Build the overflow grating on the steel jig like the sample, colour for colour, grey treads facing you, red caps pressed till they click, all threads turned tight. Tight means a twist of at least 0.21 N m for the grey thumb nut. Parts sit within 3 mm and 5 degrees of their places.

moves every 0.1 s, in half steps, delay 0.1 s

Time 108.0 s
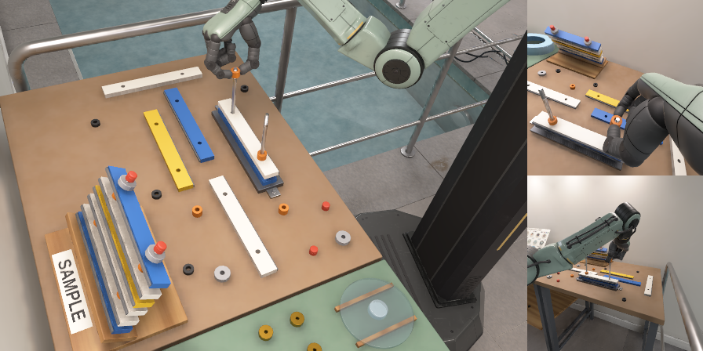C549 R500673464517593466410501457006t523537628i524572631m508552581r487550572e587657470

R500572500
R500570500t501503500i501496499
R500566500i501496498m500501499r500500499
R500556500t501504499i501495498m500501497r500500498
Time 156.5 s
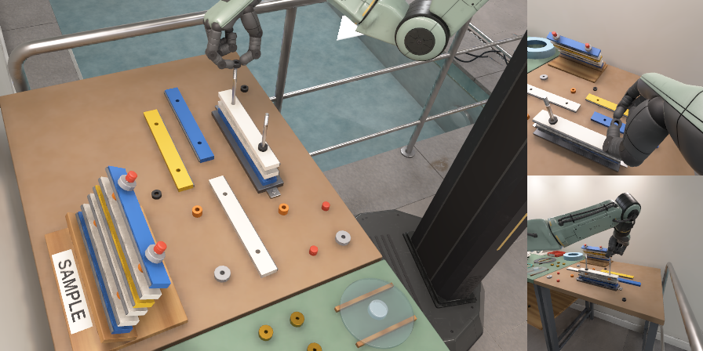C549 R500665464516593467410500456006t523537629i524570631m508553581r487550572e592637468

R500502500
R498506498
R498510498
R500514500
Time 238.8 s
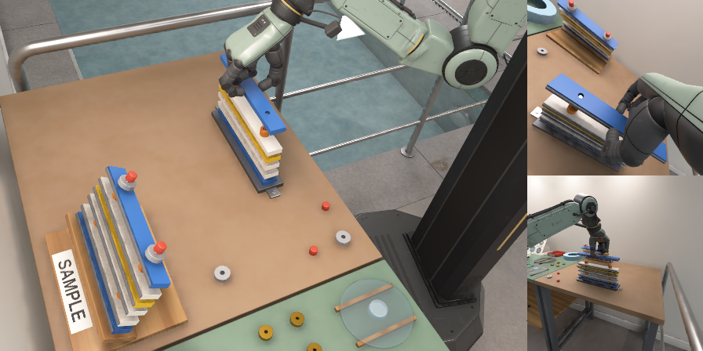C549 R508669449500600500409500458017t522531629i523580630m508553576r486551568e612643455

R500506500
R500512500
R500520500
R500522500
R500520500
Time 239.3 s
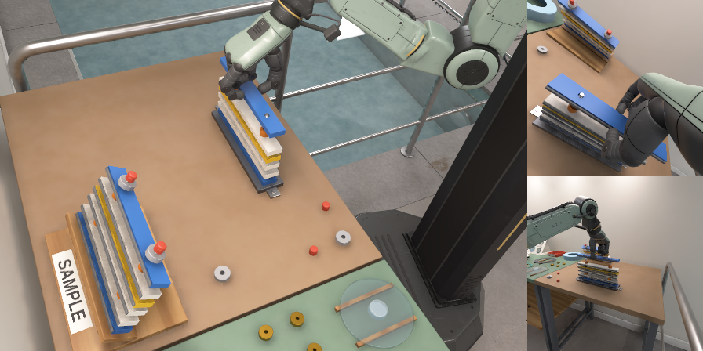C549 R508672449500600500409501458017t522531629i523580630m508553576r486551568e613643455

R500514500
R500506500
hold
hold
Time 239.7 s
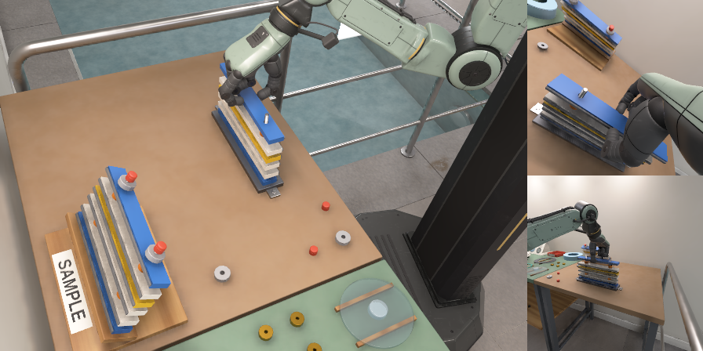C549 R508675449500600500409500458017t522531629i523580630m508553576r486551568e614643455

R500504500
R500510500
R500512500
R500508500
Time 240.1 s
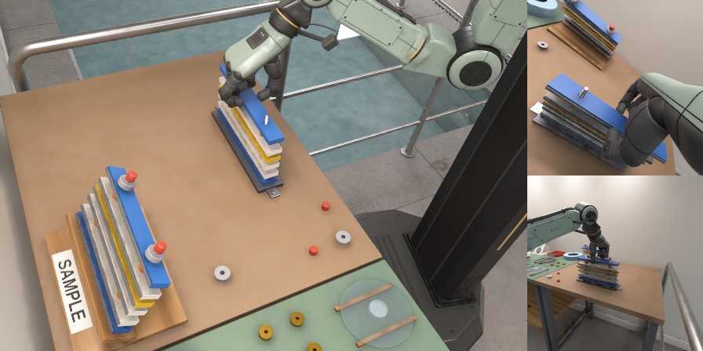C549 R508676449500600500409500458017t522531629i523580630m508553576r486551568e615643455

R500504500
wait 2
Rt500502499i500497499
R500500500t500500501i500499500
Rt500499500i500501500
R500498500
R498492500t500499500i500501500
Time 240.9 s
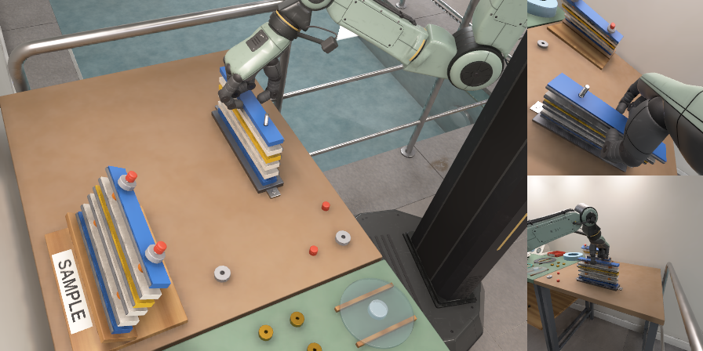C549 R508677449500600500409500458018t522530629i523581630m508553576r486551568e615643455

R497484495t500498500i500501500
R487472481496500499500t500495500i499505500m500500501r500500501
R475464464494500499500m500499506r500498505
R461466441491502496500m500500507r500498507
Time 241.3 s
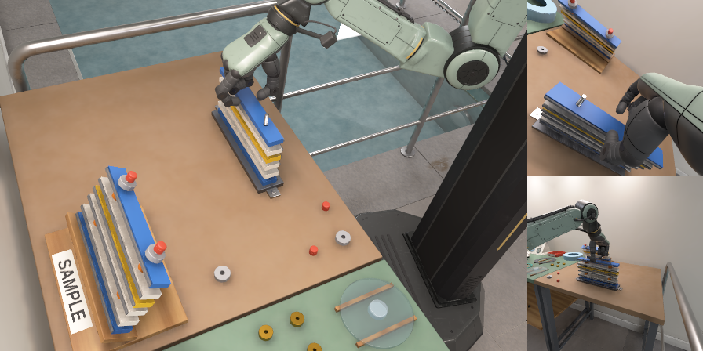C549 R506672446501600499409500458023t522527629i522585630m508553577r486551569e613643455

R455478421489502494500m500500507r500498508
R455494409487502493500m500500507r500499506
R462512405485502495500r500500504
R473530403485502495500m499500504
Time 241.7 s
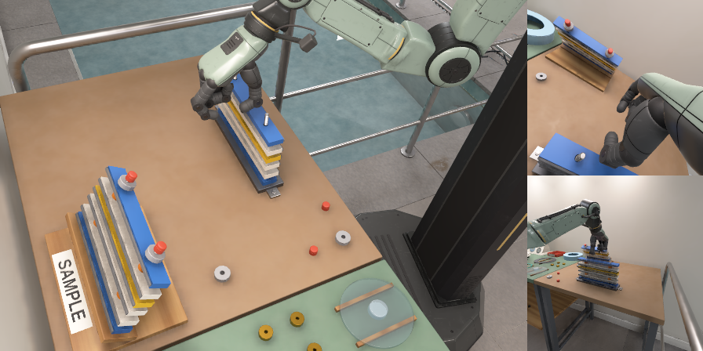C549 R497669428505599490409501459026t522525629i522587630m508552587r486548578e601641453

R485544403485502495500
R494554407486502497500m500500501r500500501
R500562408488502498500
R506564409488502498500
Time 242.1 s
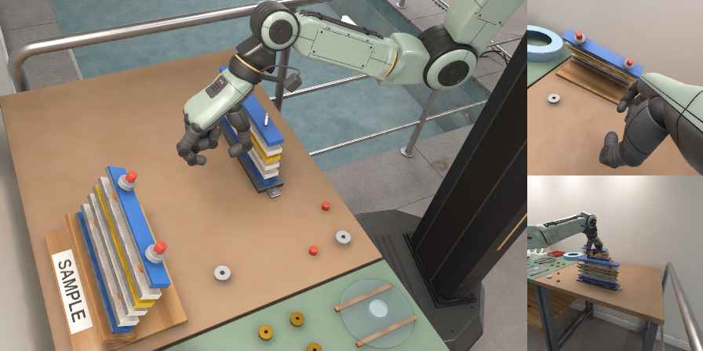C549 R494679407509598481408501460026t522525629i522587630m508552589r486548579e597640449

R512564411488502498500
R516564411490502498500
R518562410490500498500
R517558414490500500500
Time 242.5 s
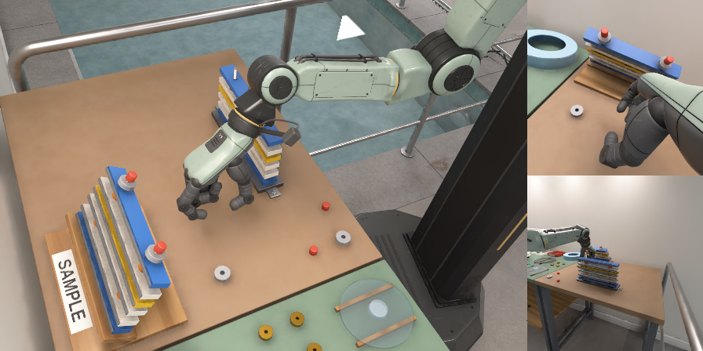C549 R496693386512596474408501461026t522525629i522587630m508552589r486548580e597640445

R516550422492500500500
R512538439494500499500
R508526459
R506514481
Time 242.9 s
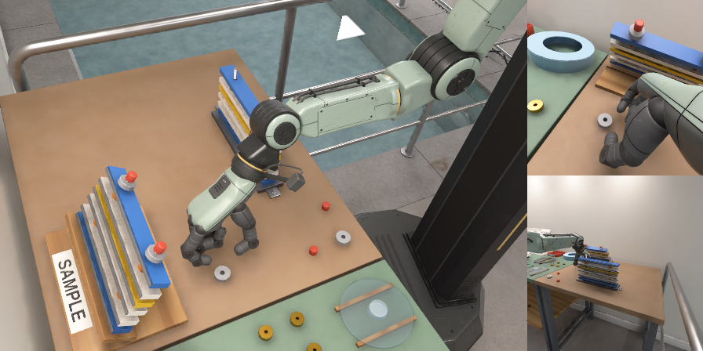C549 R499703370514594470408501460026t522525629i522587630m508552589r486548580e595638440

hold
R500500500
hold
hold
hold
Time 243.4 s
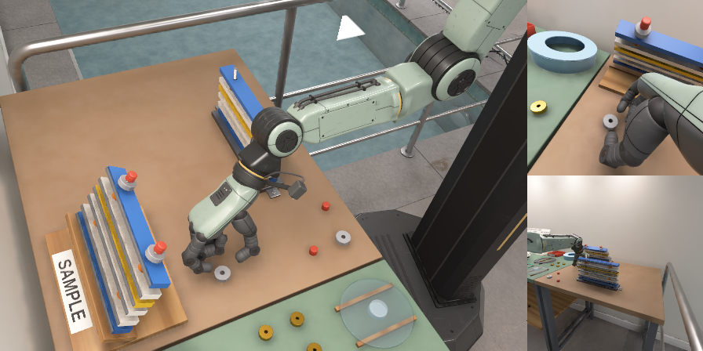C549 R500704369513594469408500461026t522525629i522587630m508552589r486548580e595638439

R499504494498500500500
R497512487
R495520485
R497526487
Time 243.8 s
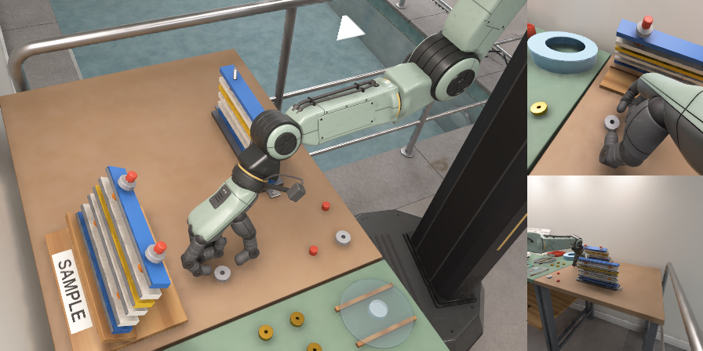C549 R499705367514594468408500461026t522525629i522587630m508552589r486548580e594638438

R499524494
R498516500
hold
hold
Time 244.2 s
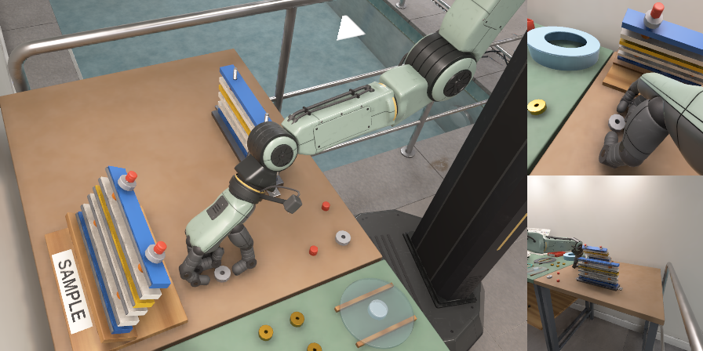C549 R498709365514594468408500460025t523525629i522587630m508552589r486548580e591637437

Rt499501500
R502506500
Rt499502500i500499501
Rt499505500i500496500
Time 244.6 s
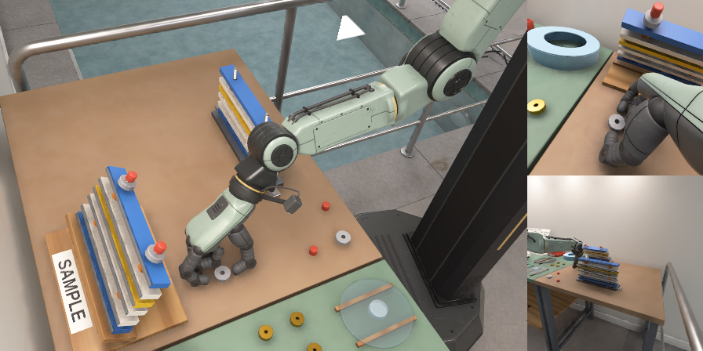C549 R498709365513594468408500461025t523526628i522587630m508552589r486548580e591637437

hold
Rt500504500i501495500
Ri501496501
Ri501496501
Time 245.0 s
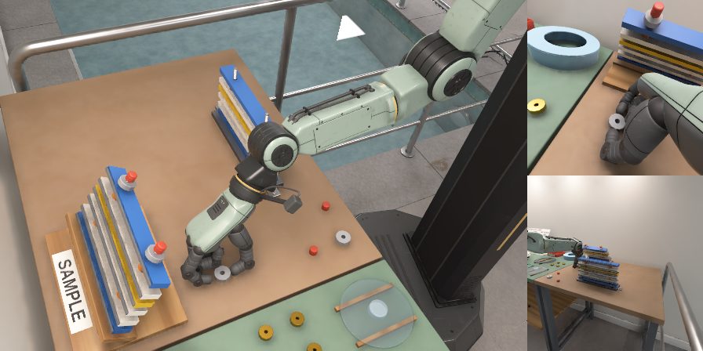C549 R499709366514594468408500461018t523530628i523582630m508552589r486548580e591637437

Rt499502501i500496501
Rt499503500i500495500
Rt500504500i500498500
Rt500501499i500499499
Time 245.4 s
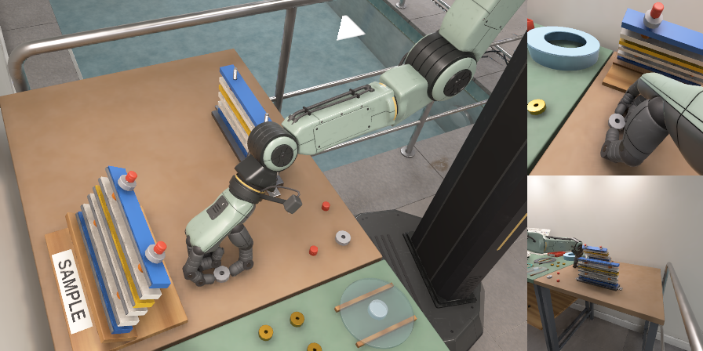C549 R498709365513594468408500461014t523531629i523577631m508552589r486548580e591637437

Rt500503499i501497498m500500497r500500497
Rt500504499i501495498m500499496r500500496
hold
Rt500504499i501493498m500500496r500500497
Rm500500496r500500497
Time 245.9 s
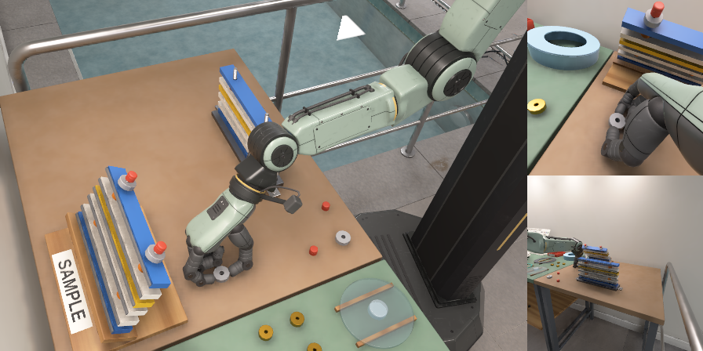C549 R499709366514594468408500461012t523533628i524577630m508552586r486548576e591637437

hold
Rm500500496r500501497
hold
R500496502m500500496r500501497
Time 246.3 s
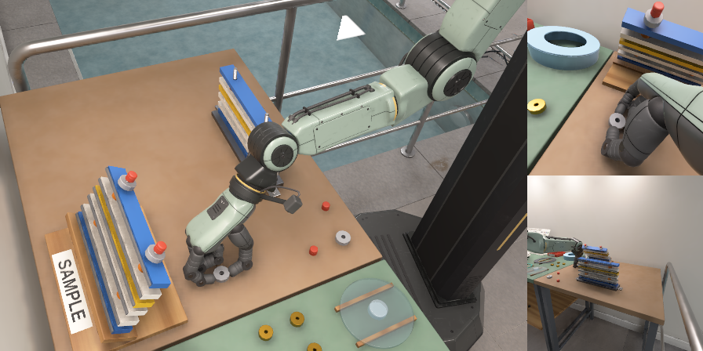C549 R499709366514594468408500461012t523534628i524577630m508552581r486549573e591637437

R498484508
R496464522t499503499i500494498m500501497r500501497
R492448541t499501499i500496499
R487438563m500501501r500501499
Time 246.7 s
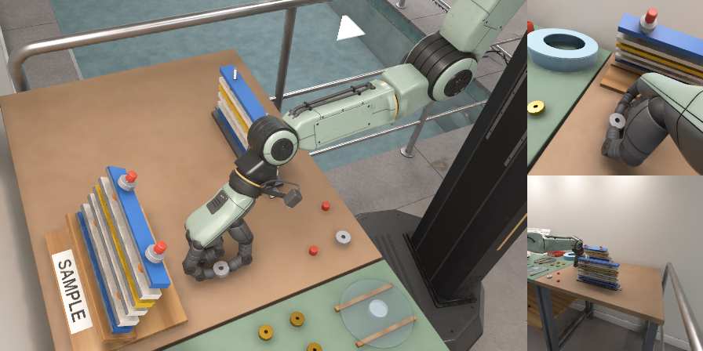C549 R498706368513594468408500461012t523534629i523577631m508552577r486550570e593638438

R484436580500498500500i501495498r500500501
R482434590t500502499r500500501
R481434594500496498500t500503499i501494497m500501499r500501500
R481434594i501493497r500501499
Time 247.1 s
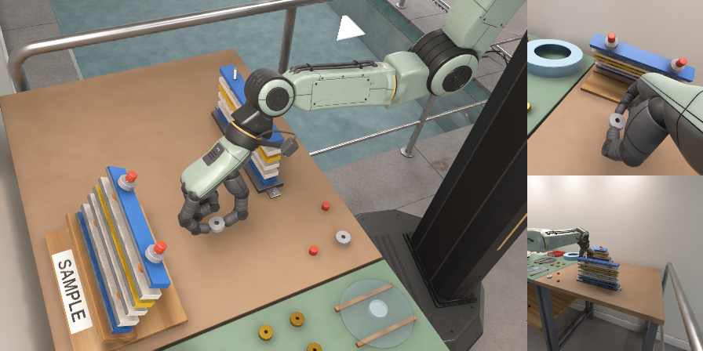C549 R495691384513594468408499460013t522534628i523578631m508553578r486551569e595639444

R481432594t500504498r500501498
R481432594500498498500m500500499
R479432594
R480436590500496498500
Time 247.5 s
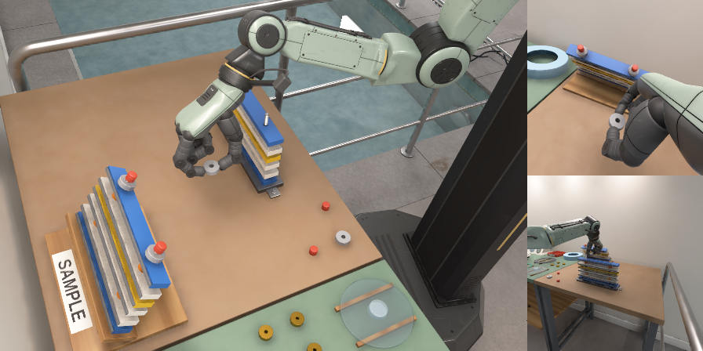C549 R491677405513594468409499459013t522534628i523577631m508554577r486552568e593639449

R481442582
R487454563
R492468541
R496486522
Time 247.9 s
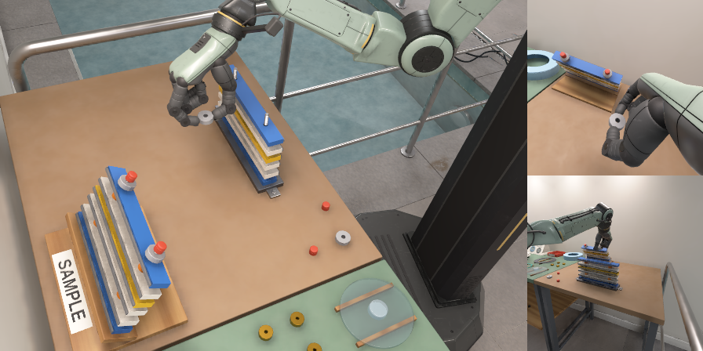C549 R487664422514594468409499458013t522534628i523577631m508554576r486552567e587637454

Rt500503499i501494498
R500500500502498500500t500501500i501496499
Ri501497499m500500502r500499502
Rt500500499m500499503r500499503
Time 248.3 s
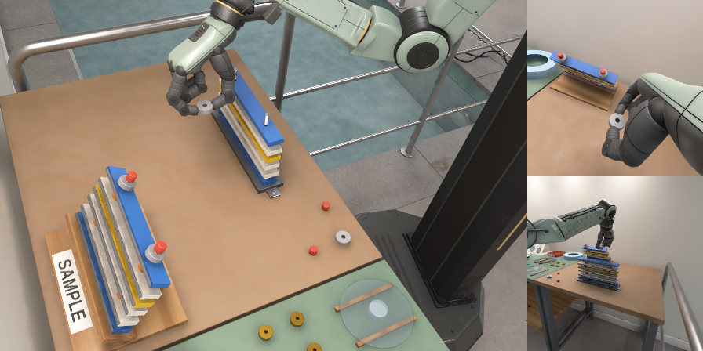C549 R487662425515594469410500457013t522534629i523577631m508554576r486552567e586636455

Rm500499503r500499503 B499500500
Rt500501499i500496498m500499502r500499502 B492500500
B479500500
B466500500
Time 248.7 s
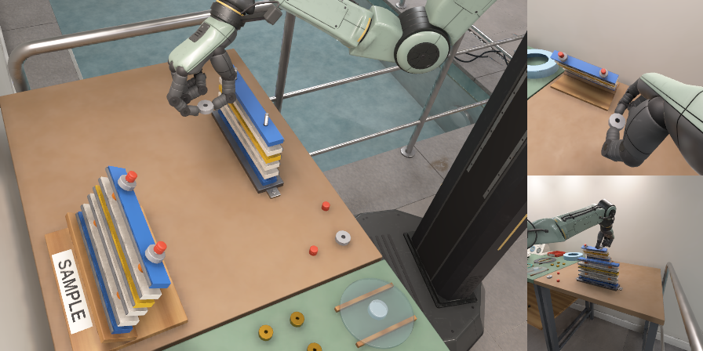C549 R487663425515594469410500457013t522533628i524578631m508553579r486550571e587636456

R510492502 B457500500
B453500501
B456500501
B464500500
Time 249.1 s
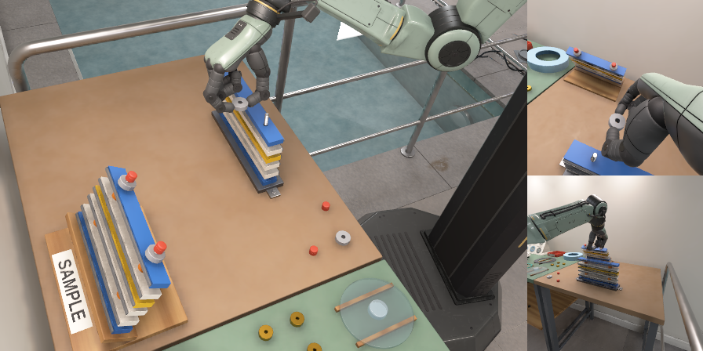C549 R506662428515594469410500457013t522533629i523577631m508553580r486550571e604636459

B476500500
hold
hold
hold
